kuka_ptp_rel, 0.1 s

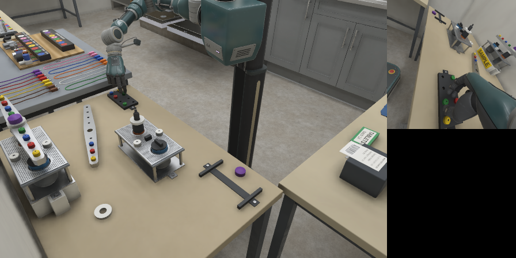R joints 87 74 -103 114 108 -46 -44, 435 -194 845, -1 0 -100, 30 96 -1, 25, tips 15 27 125, 23 67 126, 7 67 126, -10 40 66, -21 39 60. Torso joints 633. Base. Camera 666 937 1458, -36 -71 -60, -89 46 -1

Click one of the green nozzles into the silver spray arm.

PTP_REL {A1 -0.91, A2 -0.42, A3 -0.14, A4 -0.70, A5 -0.08, A6 0.76, A7 -0.67}
GRIP(24.8)
